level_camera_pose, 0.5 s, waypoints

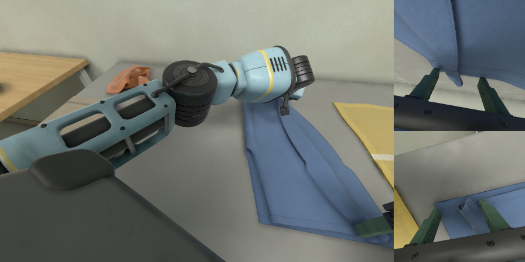R 371 350 39, -1 100 -2, -98 0 19, 70. L 320 348 497, 28 75 60, -91 0 42, 70. Base. Head 32 48. Camera 377, 0 75 66, 100 0 0
R593587260499600498402500519070 L580587374528575560409500542070 B500500500 E500500

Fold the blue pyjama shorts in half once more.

R597588259499600496402500519070 L579581373528575560409500542070
